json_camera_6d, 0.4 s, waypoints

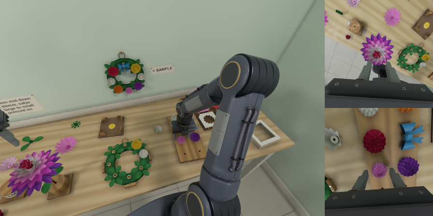R 102 156 776, 0 70 72, 99 -10 9, 55. L -459 112 420, 0 70 71, 77 -45 44, 36. Base. Camera 722, 0 -70 -72
{"right": {"position": [0.102, 0.156, 0.776], "rotation": [-0.132, -0.709, 0.692, 0.991, -0.095, 0.091], "gripper": 0.055}, "left": {"position": [-0.459, 0.112, 0.420], "rotation": [-0.634, -0.550, 0.544, 0.774, -0.454, 0.442], "gripper": 0.036}, "base": [0.000, 0.000, 0.000]}

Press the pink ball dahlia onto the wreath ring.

{"right": {"position": [0.102, 0.172, 0.792], "rotation": [-0.127, -0.708, 0.694, 0.992, -0.089, 0.090], "gripper": 0.055}, "left": {"position": [-0.458, 0.112, 0.420], "rotation": [-0.634, -0.550, 0.544, 0.774, -0.454, 0.442], "gripper": 0.036}, "base": [0.000, 0.000, 0.000]}
